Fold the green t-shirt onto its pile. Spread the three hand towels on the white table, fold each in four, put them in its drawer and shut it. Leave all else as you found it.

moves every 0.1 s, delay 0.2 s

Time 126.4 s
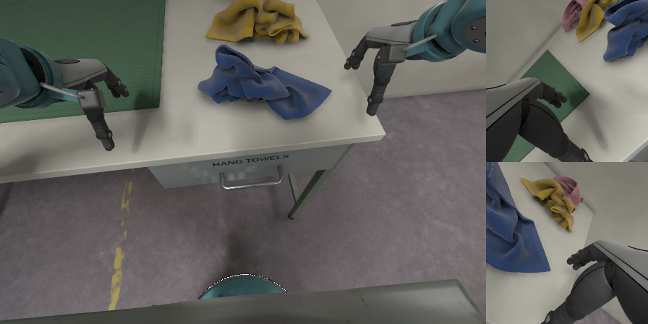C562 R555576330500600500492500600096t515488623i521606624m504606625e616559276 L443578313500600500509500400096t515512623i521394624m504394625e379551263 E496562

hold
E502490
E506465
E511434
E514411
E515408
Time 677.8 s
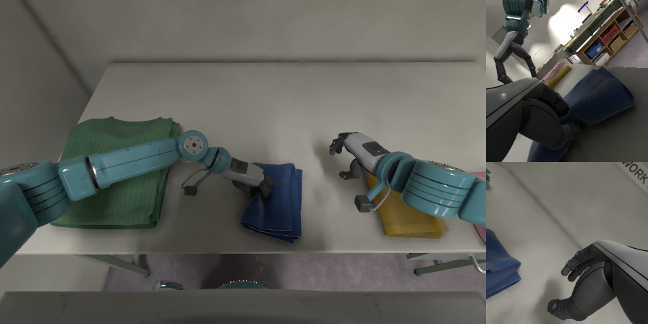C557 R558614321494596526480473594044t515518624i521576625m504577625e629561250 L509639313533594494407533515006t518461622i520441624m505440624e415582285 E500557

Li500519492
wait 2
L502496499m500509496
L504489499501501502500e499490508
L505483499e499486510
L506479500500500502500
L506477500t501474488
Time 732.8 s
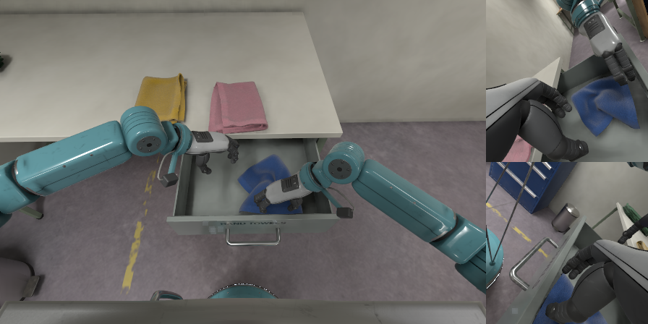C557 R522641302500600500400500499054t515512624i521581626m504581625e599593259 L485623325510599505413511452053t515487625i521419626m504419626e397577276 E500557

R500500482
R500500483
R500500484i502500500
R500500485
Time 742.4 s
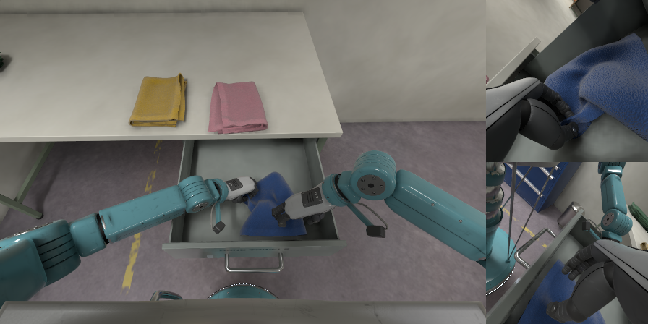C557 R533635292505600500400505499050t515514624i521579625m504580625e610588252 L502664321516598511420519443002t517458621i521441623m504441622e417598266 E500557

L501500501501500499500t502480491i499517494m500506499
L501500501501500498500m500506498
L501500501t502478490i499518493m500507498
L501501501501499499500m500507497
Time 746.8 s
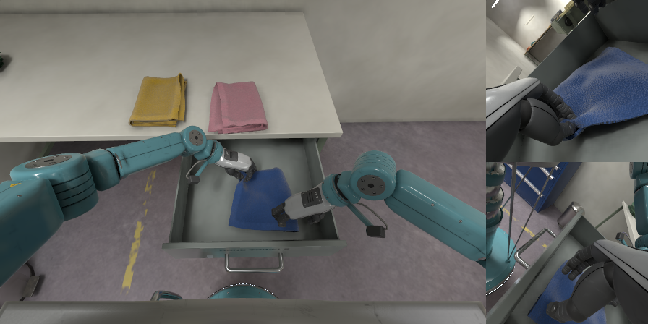C557 R532635292505600500400505499050t515514624i521579625m504580625e610588252 L499657334517598501402517495000t512456622i521446625m504443625e426581288 E500557

R471507508500504499500t500505500i500497500m500498500
R465508509500504499500t500501500i500499500m499500500
R463510509501504499500t500504500i500497500m500498500
R463511509501504499500t500499500i500499500m500499500
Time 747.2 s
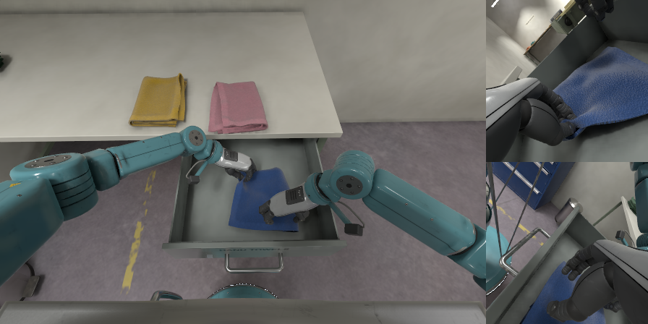C557 R523638295507600499400507503047t515517624i521578625m504578625e603592255 L499657334517599501402517495000t512456622i521446625m504443625e426581288 E500557

R466511509500504499500
R470512508500504499500t500499500
R475514507500503499500
R479516507501502499500
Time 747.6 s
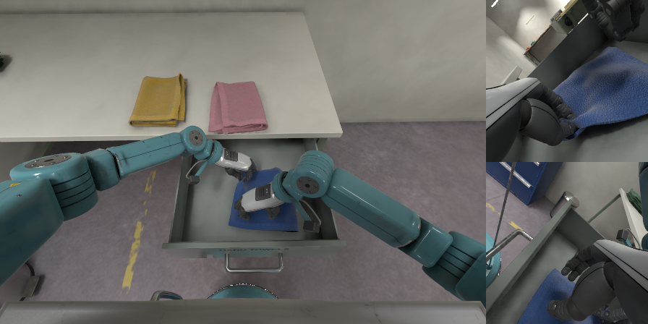C557 R508643299508600498401509509046t515517624i521577625m504577625e589598261 L499657334517599501402517495000t512456622i521446625m504443625e426581288 E500557

R482520506501502499500
R483522506500502500500t500501500i500499500
R485522505500502500500i500499500m500499500
R487521505500502499500
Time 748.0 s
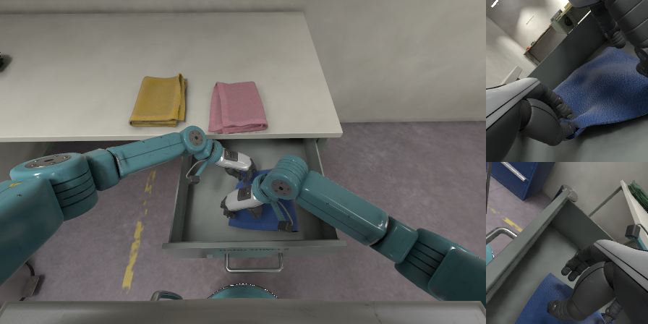C557 R499650301510599499401510513046t515516624i521577625m504577625e579601263 L499657334517599501402517495000t512456622i521446625m504443625e426581288 E500557

R490518504500502499500
R492513504
R495507502501501500500
hold
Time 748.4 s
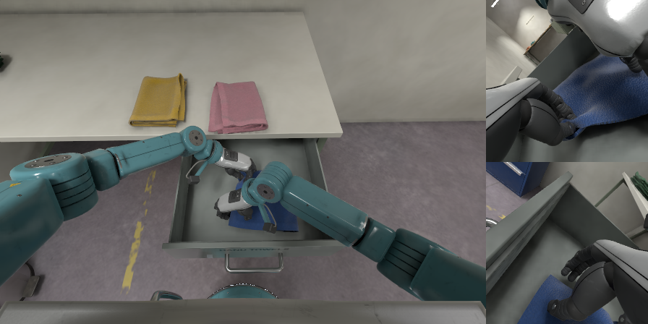C557 R494658303511599498402511515044t515517624i521576625m504576625e572602263 L499657334517599501402517495000t512456622i521446625m504443625e426581288 E500557

R500500499
hold
hold
hold
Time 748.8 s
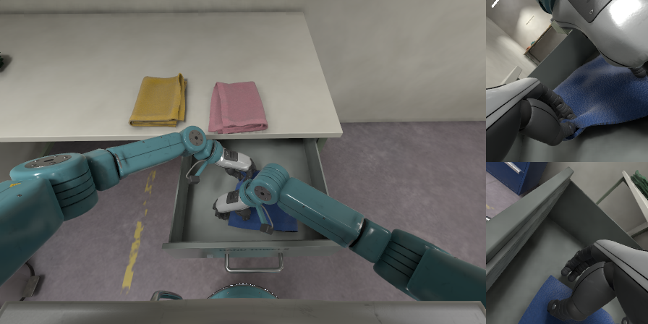C557 R493660304511599498402511516044t515517624i521576625m504576625e571603263 L499657334517599501402517495000t512456622i521446625m504443625e426581288 E500557

hold
R501500501
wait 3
R500504500
R500508500
R500510499
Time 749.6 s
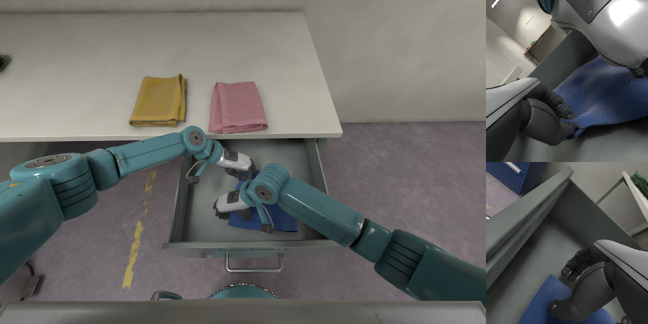C557 R494660304511599498402511516044t515517624i521576625m504576625e571603263 L499657334517599501402517495000t512456622i521446625m504443625e426581288 E500557

R500509499
R499506500
hold
hold
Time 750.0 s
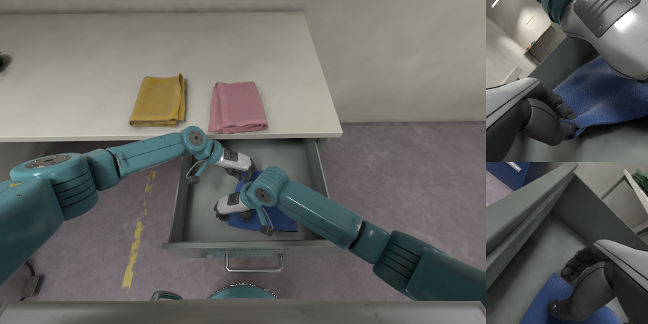C557 R494663304511599498402511516044t515517624i521576625m504576625e570603263 L499657334517599501402517495000t512456622i521446625m504443625e426581288 E500557

hold
R500502500
R500503500
hold
Rt501502500i500501500
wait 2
R502502500499500499500i500500501
Rt501507500i500496500m500498500
R503502499500500498500t501517497i500489498m500494499
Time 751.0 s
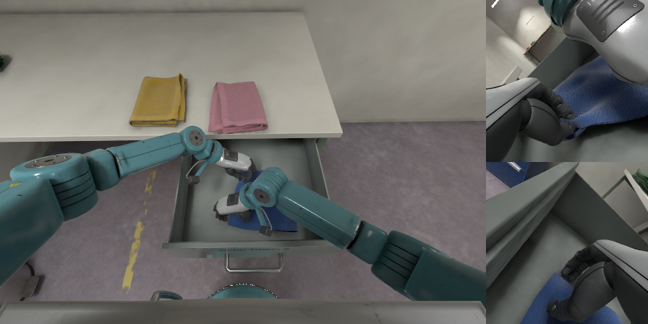C557 R493664304511599499402511516045t515516624i521575625m504576625e570603263 L499657334517599501402517495000t512456622i521446625m504443625e426581288 E500557

R503503499500500498500t501520496i500487497m500493498
R502502499500500498500t502528491i499483495m500489497
R502501499499500498500t503524492i499485496m500489498
R502501499499500498500i499489497
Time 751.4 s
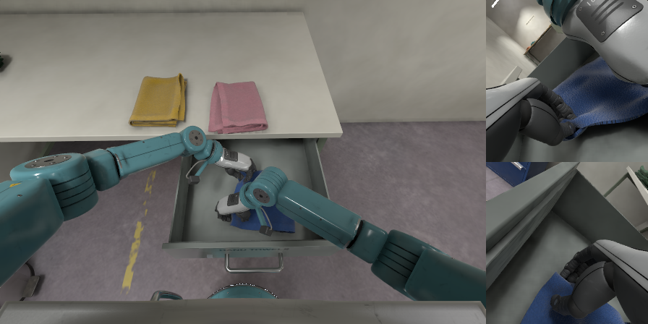C557 R494664304514599498402514516025t515529623i521566624m504571624e569603263 L499657334517599501402517495000t512456622i521446625m504443625e426581288 E500557

R502501500t502511496i500491498m500494499
R502500500500500498500t501510497i500491498m500495499
R502500500t501508498i500492499
R502501500500500498500t501507499m500496500
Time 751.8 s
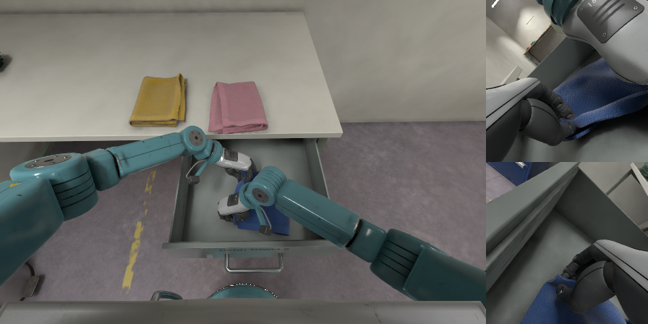C557 R495664303516599497403516516004t516541620i520559622m504563623e569603263 L499657334517599501402517495000t512456622i521446625m504443625e426581288 E500557

R502501500499500498500t500506498i500493498
R502501500499500498500t500506499i500493498m500496500
R502501500500500498500
R502501499500500498500t500508498i500492498m501496499
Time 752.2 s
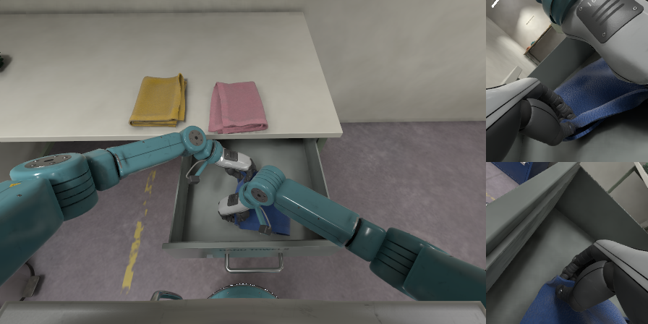C557 R496664303519598497403519516004t516541621i521558624m504560624e569603264 L499657334517599501402517495000t512456622i521446625m504443625e426581288 E500557

R502501499500500498500t501511496i499490497m501495498
R502501500499500498500t501514495i499488496m501493498
R502501500499500498500t501518492i499485494m500492497
Rt502522489i499482492m500491496
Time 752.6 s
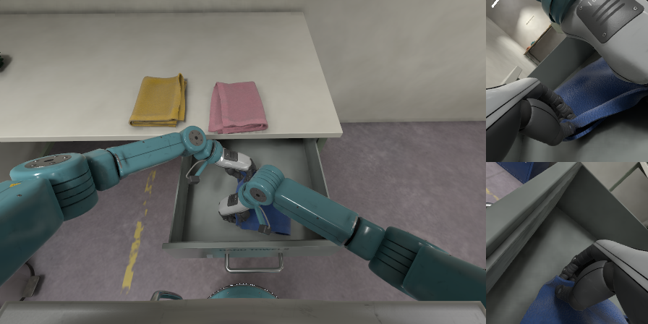C557 R497664303521598497404521516003t517540622i521558624m504559624e569602264 L499657334517599501402517495000t512456622i521446625m504443625e426581288 E500557

R501501499500500498500t502523489m500491496
R501501499500500498500t502524489i499482492
R501500500500500498500i500481492
R501500500m501491497
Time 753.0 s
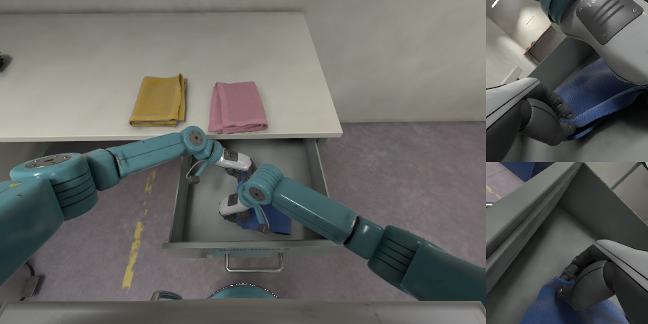C557 R497664303524597496404524516001t516541622i520557624m504557624e568602265 L499657334517599501402517495000t512456622i521446625m504443625e426581288 E500557

Rt504524488m501491496
Ri503480491
Rt504525488m500491496
hold
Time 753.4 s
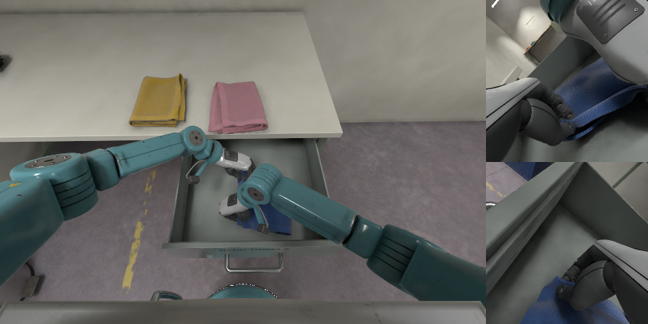C557 R498664303526597496405526516001t515541622i516557625m504557624e568602265 L499657334517599501402517495000t512456622i521446625m504443625e426581288 E500557

R500501500i498480491
Rm501491496
hold
Rm501491496
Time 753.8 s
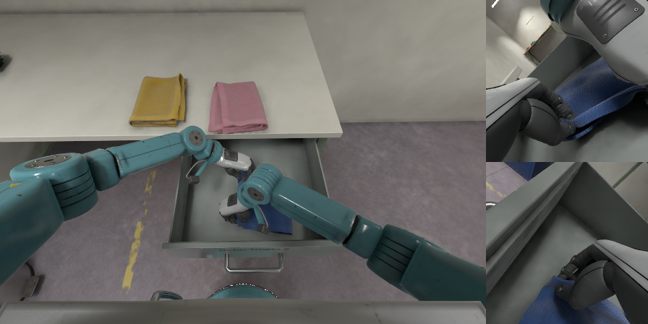C557 R498664303526597496405526516000t517541622i522557625m503556624e568602265 L499657334517599501402517495000t512456622i521446625m504443625e426581288 E500557

Rt503526488i501479491
R501500500
R502494498500497500500 L501497500500501499500
R503488497500494501500t503526487m501490496 L502493499500502498500
R505484496500492501500i500478490 L502491498500502498500
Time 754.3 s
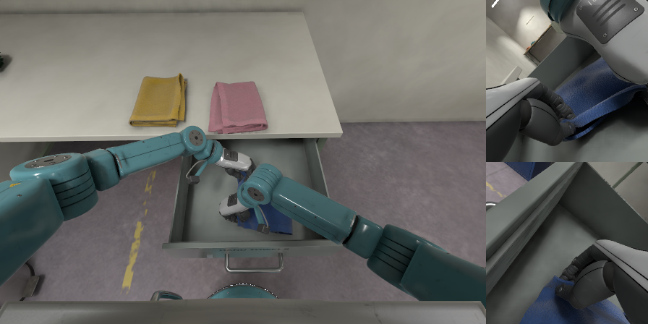C557 R498663303526597496405526515000t516541623i520557625m504556624e568602265 L499657334517598501402517495000t512456622i521446625m504443625e426581288 E500557

R506481495500493501500t503527487 L503489498500502498500
R506479495500494501500i500478490m501490495 L504488498
R506479496500495502500 L505486498500501500500
R506478496499496503500 L506484497500501501500
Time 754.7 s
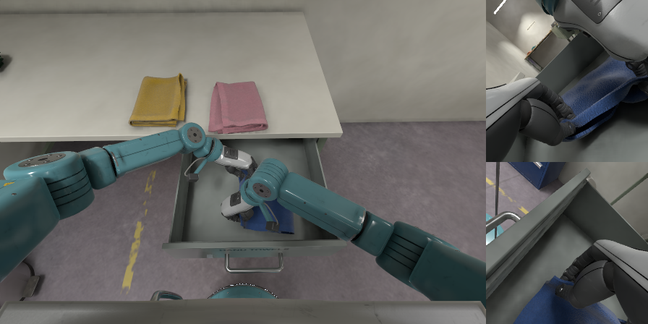C557 R500656301524597499403524505000t516541623i518557625m504555625e572601266 L501653334520598500402520498000t512456622i521446625m504443625e425580288 E500557

R507476496499498504500 L507481498500500502500
R508476496500499504500 L507480498500500503500e497482510
R508478496500499504500t502527486 L507480499500500503500e498481511
R506482496500499504500 L507483499500500503500
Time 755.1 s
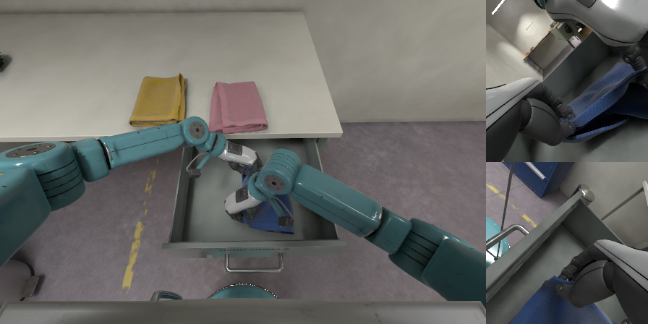C557 R503646300520598500402520501000t517541623i522557626m504555625e577599267 L503646332518598500402518499000t512456622i521446625m504443625e422576290 E500557

R504486497499498504500 L505488500
R503492498 L503493501500500501500
L500498501
hold
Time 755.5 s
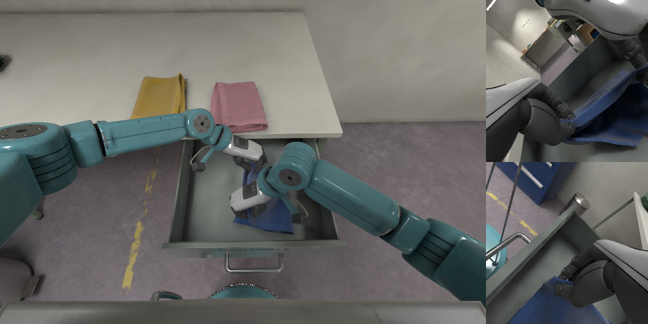C557 R505639299514599500401514499000t518541623i522557626m504555625e582598266 L506639332515599500401515499000t512456622i521446625m504443625e422570294 E500557

hold
R500493499500500501500 L500493501
R500485499500500502500 L500485500
R501480500500500503500 L500479499
R502477500500500503500 L500477499
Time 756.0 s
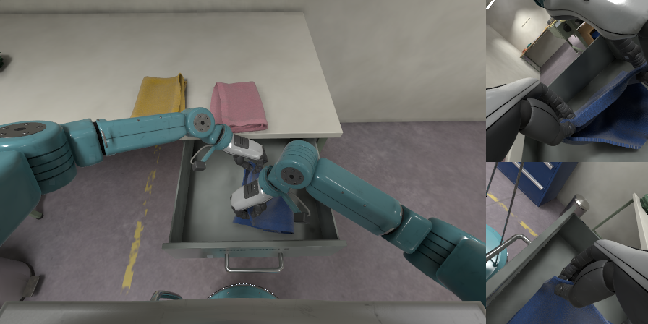C557 R505638299514599500401514499000t518541623i522557626m504555625e583598266 L506638332514599500401514499000t512456622i521446625m504443625e421569295 E500557

R502474500500500503500 L500475499
R501473500500500502500 L499473499e493481505
R500474500500500502500e499497505 L499473499
R500474501500500502500 L500473500
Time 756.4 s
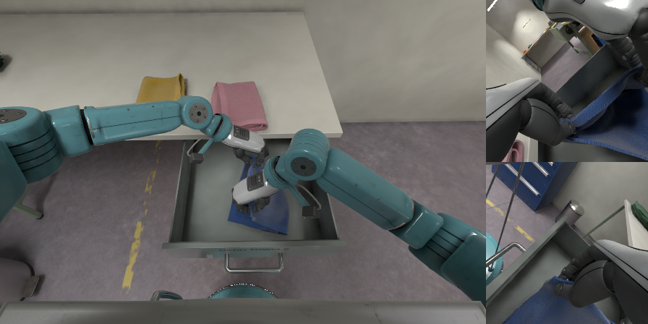C557 R506628299509600500400509499000t518541623i522557626m504555625e585596268 L506628331514599501401514498000t512456622i521446625m504443625e418563296 E500557

R500473500500500502500 L500473500
R500471500500500502500 L499471500
R500469500 L498470500
R499469500499500501500 L499469500
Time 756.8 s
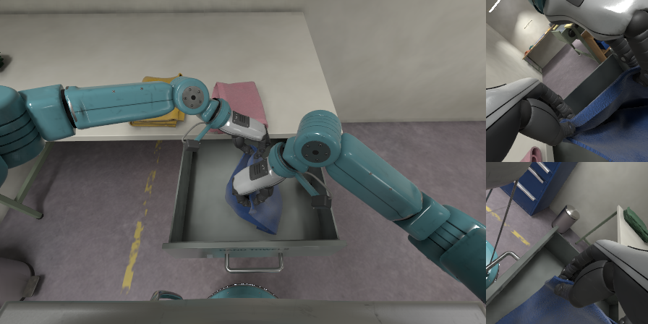C557 R506617299506600500400506499000t518541623i522557626m504555625e585594271 L506617331514599501401514498000t512456622i521446625m504443625e415556298 E500557

R499469500500500502500 L499469500e497481503
R499471500500500502500 L499471500
R500473500500500502500 L498473500
R499476500 L498476500
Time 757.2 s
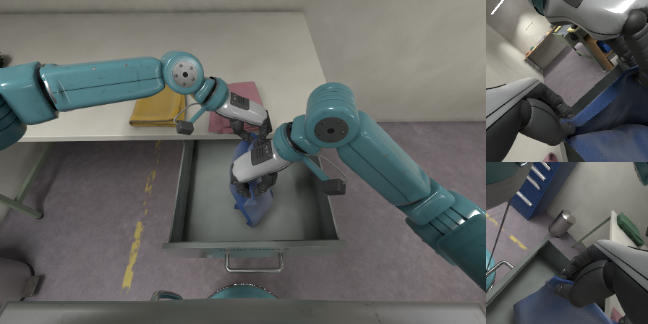C557 R505604299504600500400504499000t518542623i522557626m504555625e584590276 L505604331514599501401514498000t512456622i521446625m504443625e413549299 E500557

R499480500500500502500 L499480500
R500485500 L500485500
R500492500 L500492500
hold
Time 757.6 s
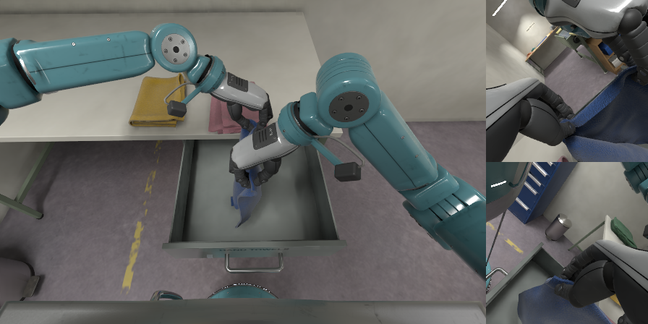C557 R505594299501600500400501499000t518542623i522557626m504555625e582587281 L504594331514599501401514498000t512456622i521446625m504443625e411544299 E500557

R500500500
hold
hold
hold
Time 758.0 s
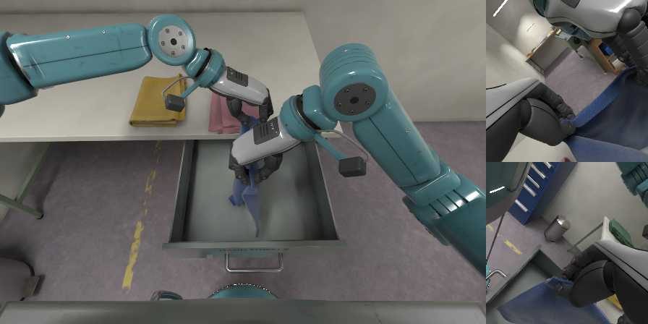C557 R505592299501600500400501499000t518542623i522557626m504555625e582586282 L504592331514599500401514498000t512456622i521446625m504443625e411543299 E500557

hold
hold
hold
hold
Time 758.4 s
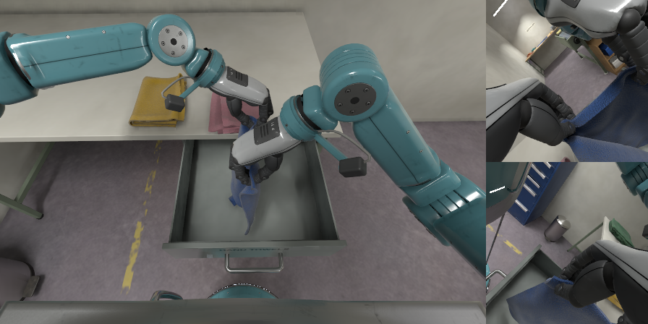C557 R505592299501600500400501499000t518542623i522557626m504555625e582586282 L504592331514599500401514498000t512456622i521446625m504443625e411543299 E500557

hold
hold
hold
hold
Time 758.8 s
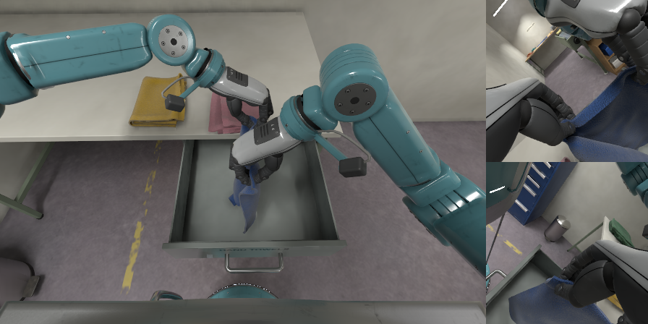C557 R505592299501600500400501499000t518542623i522557626m504555625e582586282 L504592331514599500401514498000t512456622i521446625m504443625e411543299 E500557

hold
hold
hold
hold
